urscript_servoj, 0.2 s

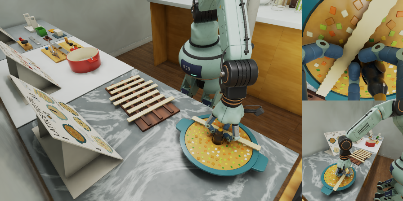R joints -43 46 82 -7 47 41, 409 404 55, 0 0 -100, 99 12 0, 21, tips 0 -24 133, 14 10 131, -12 10 130. Torso joints 286. Base. Camera 872 581 597, -49 -59 -64, -73 68 -7
servoj([-0.7572, 0.8023, 1.4389, -0.1218, 0.8170, 0.7171])
rq_move(217)
set_thumb([0.000, -0.024, 0.133])
set_index([0.014, 0.010, 0.131])
set_middle([-0.012, 0.010, 0.130])
set_torso([0.286])
set_base([0.000, 0.000, 0.0000])

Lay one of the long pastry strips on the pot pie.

servoj([-0.7573, 0.8032, 1.4394, -0.1230, 0.8151, 0.7181])
rq_move(192)
set_thumb([0.000, -0.028, 0.133])
set_index([0.024, 0.014, 0.132])
set_middle([-0.024, 0.013, 0.132])
